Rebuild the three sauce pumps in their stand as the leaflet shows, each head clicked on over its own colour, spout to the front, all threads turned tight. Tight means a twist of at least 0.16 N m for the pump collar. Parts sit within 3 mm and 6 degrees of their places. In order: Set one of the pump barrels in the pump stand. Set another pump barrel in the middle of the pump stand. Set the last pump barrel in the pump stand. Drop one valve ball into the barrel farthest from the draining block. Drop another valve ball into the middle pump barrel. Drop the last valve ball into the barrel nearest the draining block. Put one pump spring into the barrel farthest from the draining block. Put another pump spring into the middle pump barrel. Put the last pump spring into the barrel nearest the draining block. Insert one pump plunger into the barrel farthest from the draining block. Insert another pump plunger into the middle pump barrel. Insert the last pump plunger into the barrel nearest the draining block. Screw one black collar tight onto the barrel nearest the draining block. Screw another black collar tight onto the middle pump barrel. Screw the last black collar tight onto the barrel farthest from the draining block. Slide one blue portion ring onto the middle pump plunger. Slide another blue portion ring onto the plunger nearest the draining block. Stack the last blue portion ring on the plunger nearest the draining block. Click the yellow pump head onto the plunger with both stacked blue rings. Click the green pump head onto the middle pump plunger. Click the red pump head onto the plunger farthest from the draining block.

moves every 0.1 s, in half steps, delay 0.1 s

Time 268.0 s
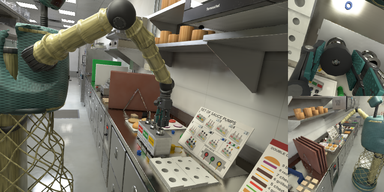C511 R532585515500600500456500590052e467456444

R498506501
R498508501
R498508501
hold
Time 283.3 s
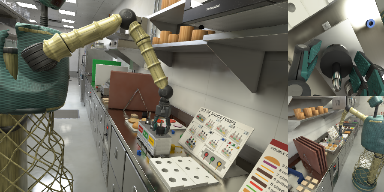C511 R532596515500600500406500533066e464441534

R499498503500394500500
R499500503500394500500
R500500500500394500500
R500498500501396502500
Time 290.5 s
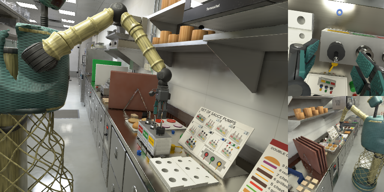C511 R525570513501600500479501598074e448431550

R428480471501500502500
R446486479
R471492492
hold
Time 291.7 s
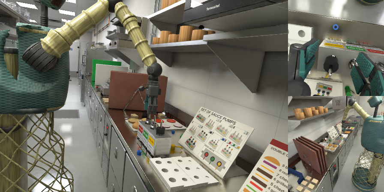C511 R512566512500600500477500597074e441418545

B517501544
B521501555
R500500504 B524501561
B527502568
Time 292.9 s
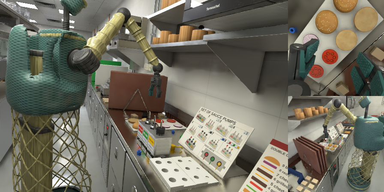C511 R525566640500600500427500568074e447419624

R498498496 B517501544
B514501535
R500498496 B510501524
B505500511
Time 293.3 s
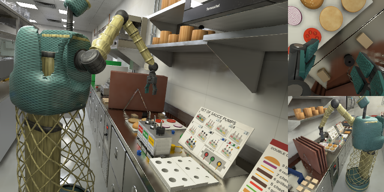C511 R518566666500600500419500559074e442419643

R500498496
hold
R500498496
hold
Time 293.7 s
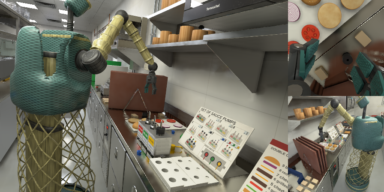C511 R518566667500600500419500558074e442418646

hold
hold
hold
R496516517500474500500
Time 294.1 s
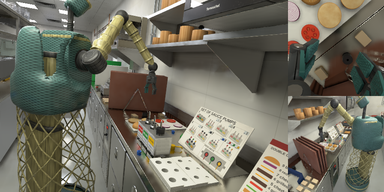C511 R518566667500600500419500558074e442418646

R492536538500448500500
R493544546501432502500
R493542546501422502500
R492538540502418499500
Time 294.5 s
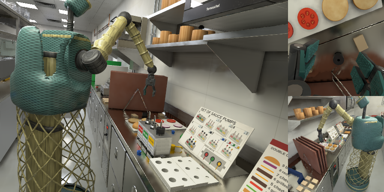C511 R517573675499600500402500521074e448420646

R491534536502418499500
R491532536502418499500
R493532535500420500500
R492530533501418502500
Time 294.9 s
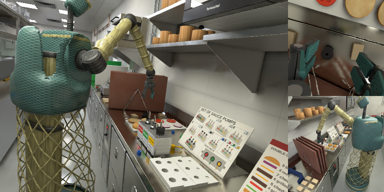C511 R515581683500600500408500460074e459424644

R493528531503418501500
R494530528502420499500e553520487
R492532529502420499500
R494534528500420500500
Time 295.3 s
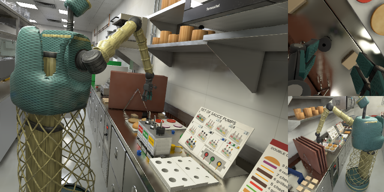C511 R514588689500600500449500414074e470428643

R495536526500420500500
R495536524503420501500
R493540520503418501500
R496544517502420499500
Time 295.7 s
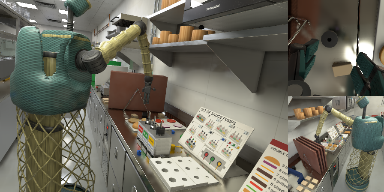C511 R513596695500600500508500400074e480435642

R495548515500420500500
R495552515502420499500
R496558512502422499500
R498556505502434499500
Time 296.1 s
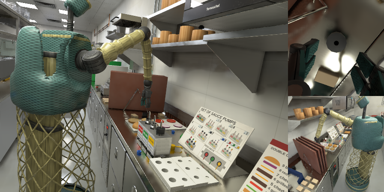C511 R512607698500600500564500423074e490445642

R499548503502450499500e536544498
R496528502500472500500e523526497
Re508510499
hold
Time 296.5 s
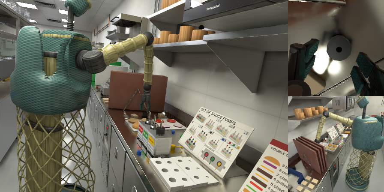C511 R512616699500600500585500447074e497454642

hold
R505510502502490499500
R511524506502478499500
R511532506500476500500
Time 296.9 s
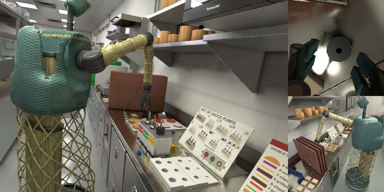C511 R513617699500600500588500452074e497455642

R507532506500482500500
R503532503500490500500
R500530500
R499518498
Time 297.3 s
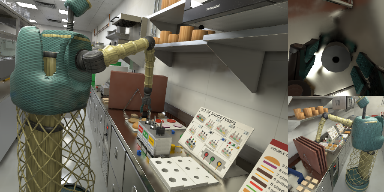C511 R514624700500600500593500462074e501462642

R500506500502500499500
hold
hold
hold
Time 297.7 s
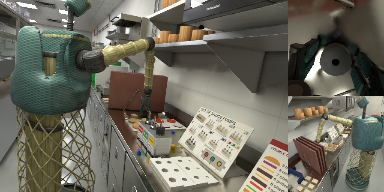C511 R514626700500600501593500462074e501464643

hold
R500502500
R498504501500500500466
R498502501
hold
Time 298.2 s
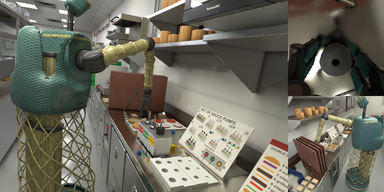C511 R514627700500600501593500462073e501464643

hold
hold
hold
R492464497
R484430493
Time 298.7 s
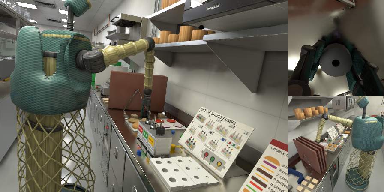C511 R514627700500600501593500462052e501464643

R468408489
R455404484
R448404484
R448410484
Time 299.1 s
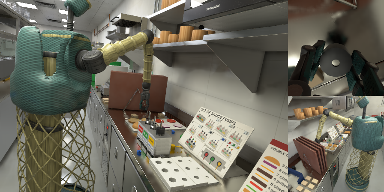C511 R508609698500600501593500462052e495448639

R455420486
R468438489e485452469
R483466494e498478479
R495490498e503494490
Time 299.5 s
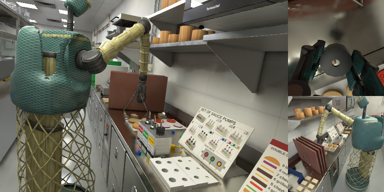C511 R499592695501600501593500462052e488432632

Re502502499
hold
R498498501 B500500499
B495500492
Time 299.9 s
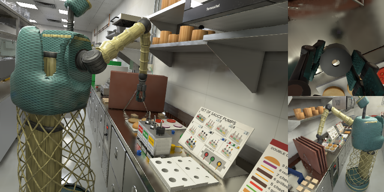C511 R498591695500600500593500462052e488432631

B486500479
R500498494 B476501463
R500494489 B468501449
B461502439
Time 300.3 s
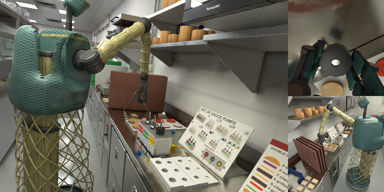C511 R503591682500600500590500457052e489432619

R498496496 B456503433
B453503429
B454503431
B457503435
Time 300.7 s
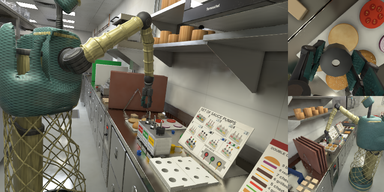C511 R512591636500600501580500440052e486432576

B461502442
B468501454
B477501468
R501502508 B487500481
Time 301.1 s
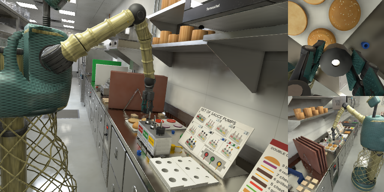C511 R511590594500600501568501427052e476432541

hold
R501502508
hold
R498498501
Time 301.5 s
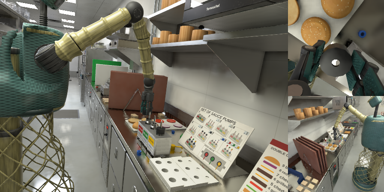C511 R510591588500600501566500425052e473432535

hold
hold
hold
hold
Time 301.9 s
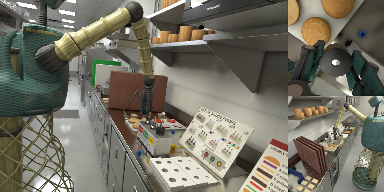C511 R510590587500600501566500425052e473432535

hold
hold
R504480477500472500500
R508464456500442500500
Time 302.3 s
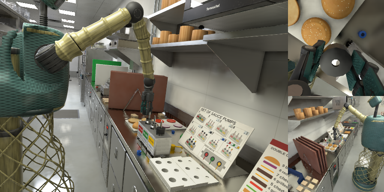C511 R510590588500600501566500425052e473432535

R511456446500426500500
R511458446500416500500
R509462453500414500500
R508466460499414498500
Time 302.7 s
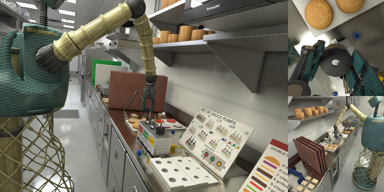C511 R513582577500600501595500468052e476429514

R508468460499412498500e516518394
R508466460500412500500
R508468460500414500500
R506472461500412500500
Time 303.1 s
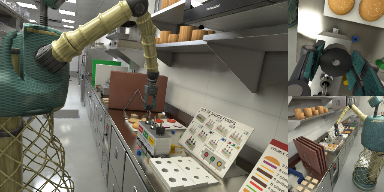C511 R514575568500600501594500533052e479432491

R507474463499412498500
R508474462499412498500e502532413
R511478459499412498500e502538415
R514486454500414500500e500540420
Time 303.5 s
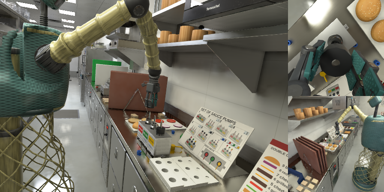C511 R516569559500600500553500585052e480438471

R515492453500412500500e499542423
R517498450500412500500e497542428
R518504448499412498500e496544431
R519512445499412498500e495548433
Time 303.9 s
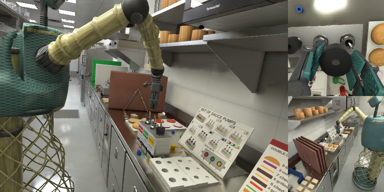C511 R520567549500600500490500600052e479447454

R517534450499418498500e501550448
R512552461499428498500
R507560480500456500500
R503552497500486500500
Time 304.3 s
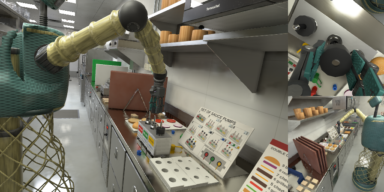C511 R523574538500600500435500576052e479458443

R499530503
R496508502
hold
hold
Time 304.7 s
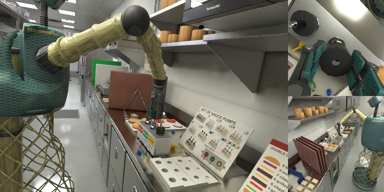C511 R524581537500600500430500571052e482460444

R502508504
R503516507
R500516506
R499512503
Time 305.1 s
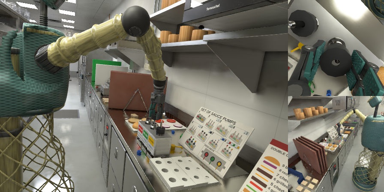C511 R524583538500600500430500571052e482461446

hold
hold
hold
hold
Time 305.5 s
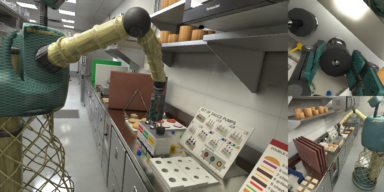C511 R524585538500600500430500572052e483461446

hold
hold
R499500503
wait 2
R498498501
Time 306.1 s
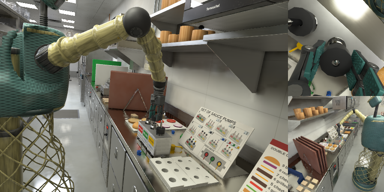C511 R524585538500600500430500572052e483461447

hold
R496498502
R496500502
R496502502e501506497
R496504502
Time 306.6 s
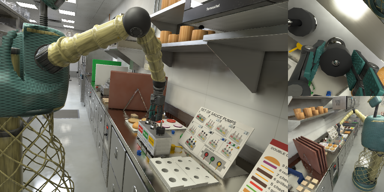C511 R524585538500600500430500572052e483461447

R498506501
R499508503
R499508503
hold
